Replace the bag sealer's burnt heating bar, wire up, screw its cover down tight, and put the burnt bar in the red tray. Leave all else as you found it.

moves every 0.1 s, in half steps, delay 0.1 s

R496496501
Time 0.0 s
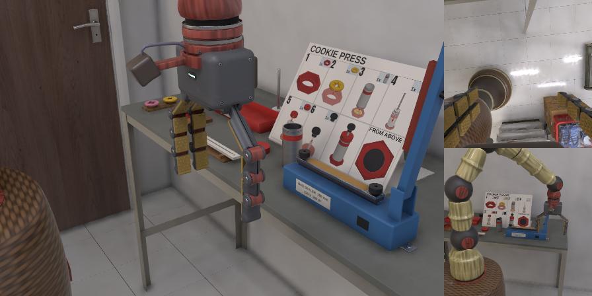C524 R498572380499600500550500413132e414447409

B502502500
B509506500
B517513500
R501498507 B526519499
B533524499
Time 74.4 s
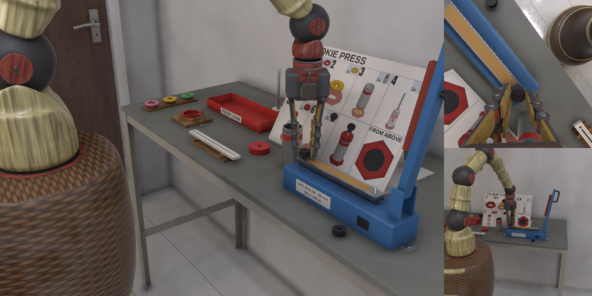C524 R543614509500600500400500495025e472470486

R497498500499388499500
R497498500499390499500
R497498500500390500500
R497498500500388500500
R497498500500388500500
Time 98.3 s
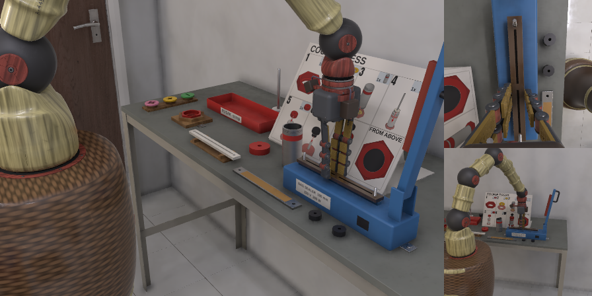C524 R556619490500600500417500445023e481476477

hold
R496486501
R496474501
R496464501
R496462501
R496458501
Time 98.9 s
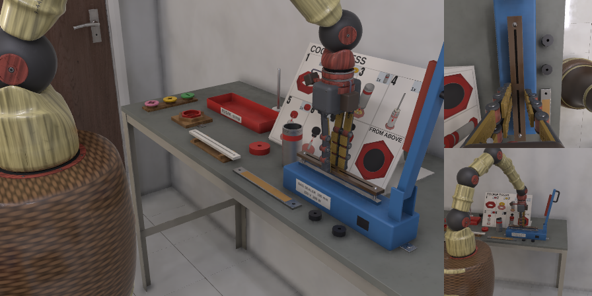C524 R556614490500600500417500445023e479474477

R496454504
R489446518
R479444533
R464454559
R449472581
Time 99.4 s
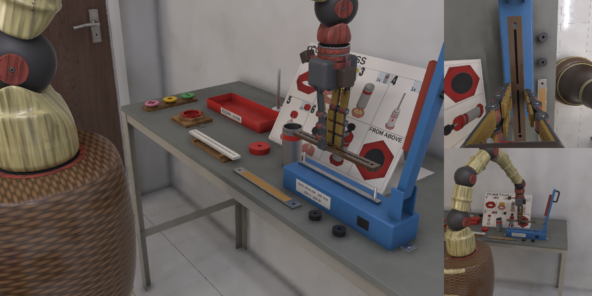C524 R553602495500600500417501445023e473468478

R442486593
R443490595
R442494593
R442494593
R442496593
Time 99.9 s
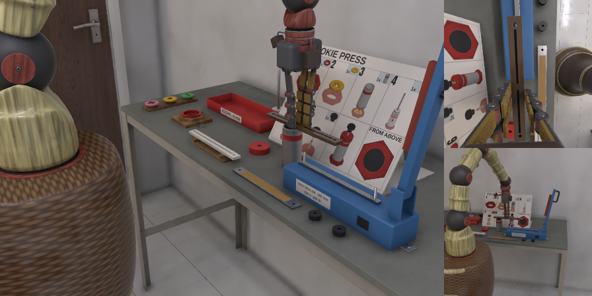C524 R538600519500600499417500445023e464463487

R443496592
R443498592
R443498592
R443498592
R443496592
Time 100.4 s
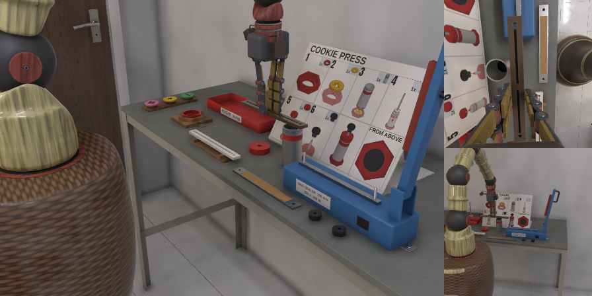C524 R523600543500600499417500445023e457462497

R443496592
R443496592
R443498592
R445500591
R447504591
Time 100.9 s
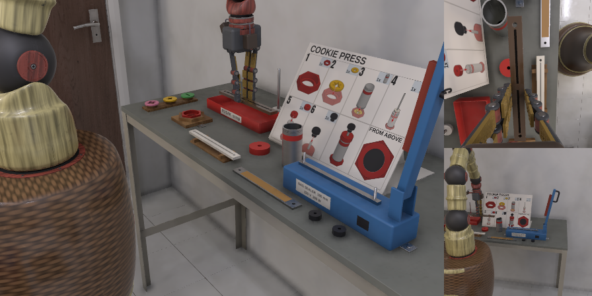C524 R508600568500600499417500445023e451464508

R453506594
R471510599
R492510604
R510512604
R522510602
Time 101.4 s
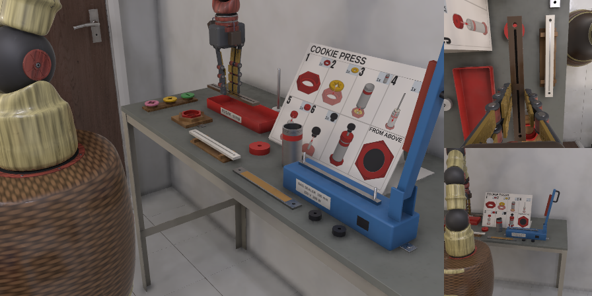C524 R500603594500600499417499445023e450471523

R526510600
R528508602
R526510600
R526510598
R524512586
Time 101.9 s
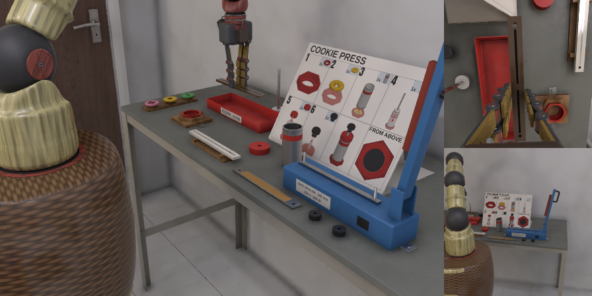C524 R506607621500600499417499445023e455487540

R521514570
R515522549
R510528529
R504528510
R501518501
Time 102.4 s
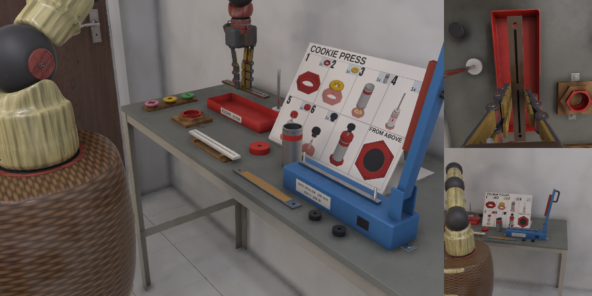C524 R511613636500600499417500445023e459505551

R499508499
hold
hold
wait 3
R500494492
hold
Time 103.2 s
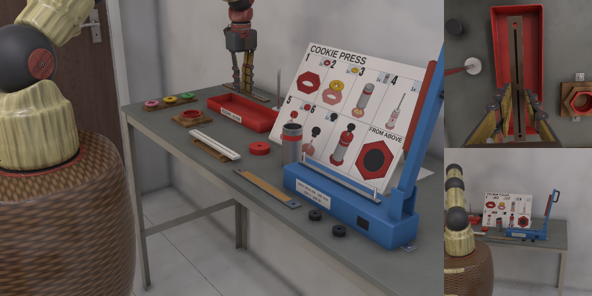C524 R511616637500600500417500445023e460507552

hold
hold
hold
R497506497
R496520496
R495540494
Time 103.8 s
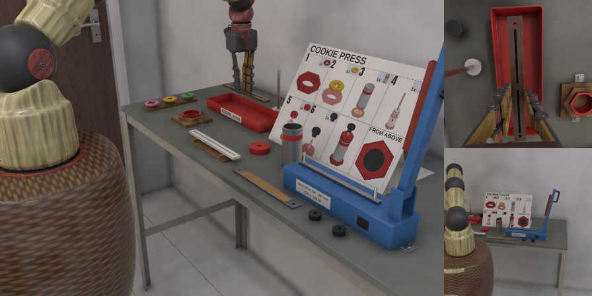C524 R511616636500600500417500445023e460506552

R495552494
R495558494
R496552496
R499538496
R499524496
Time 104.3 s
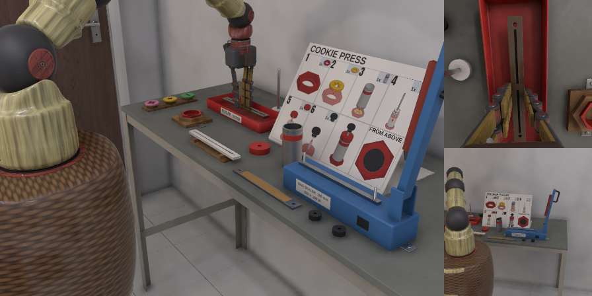C524 R510630636500600499417500445023e461513554

R500510497
R499506496500500500510
R500500497500500500509
R499498499
hold
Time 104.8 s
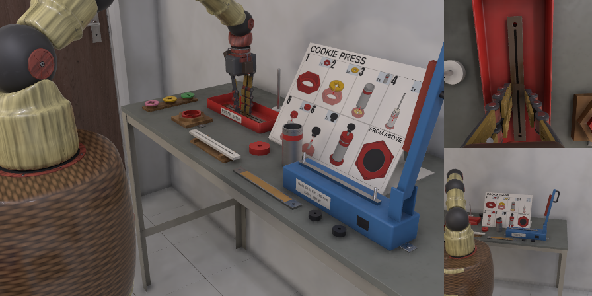C524 R510634635500600500417500445024e461516555

hold
R499494496
hold
hold
hold
